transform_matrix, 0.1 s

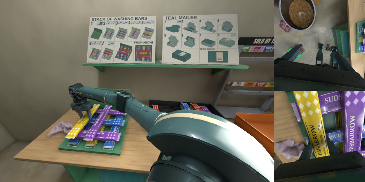R 628 -265 80, 1 -1 -100, -87 -50 -1, 47. L 423 228 361, 0 0 -100, 0 -100 0, 110. Base. Head -55 26. Camera 82 -75 506, 52 -74 -44, -82 -57 0
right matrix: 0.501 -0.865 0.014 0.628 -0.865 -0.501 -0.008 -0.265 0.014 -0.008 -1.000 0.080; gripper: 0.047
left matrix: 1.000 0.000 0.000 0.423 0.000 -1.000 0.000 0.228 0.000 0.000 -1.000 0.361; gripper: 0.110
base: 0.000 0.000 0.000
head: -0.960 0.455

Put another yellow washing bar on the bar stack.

right matrix: 0.501 -0.865 0.014 0.628 -0.865 -0.501 -0.008 -0.265 0.014 -0.008 -1.000 0.075; gripper: 0.059
